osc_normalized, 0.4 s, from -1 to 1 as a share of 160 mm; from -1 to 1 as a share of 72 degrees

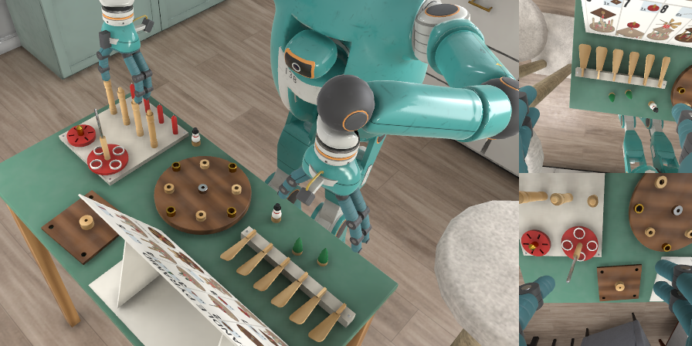R 479 -257 244, 14 5 -99, -1 100 5, 98, tips 0 -59 146, 12 56 147, -12 56 147. L 537 286 308, 0 0 -100, 0 -100 0, 126, tips 0 75 145, 12 -74 147, -12 -74 147. Base. Camera 1012 501 976, -54 -39 -75, -62 78 4

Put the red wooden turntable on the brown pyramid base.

[0.071, -0.260, -0.481, 0.022, -0.061, 0.002, -0.15, 0.000, 0.055, 0.000, 0.000, -0.077, -0.001, 0.000, -0.077, -0.001, 0.000, 0.000, 0.000, 0.000, 0.000, 0.000, -1.00, 0.000, 0.000, 0.000, 0.000, 0.000, 0.000, 0.000, 0.000, 0.000, 0.000, 0.000, 0.000]
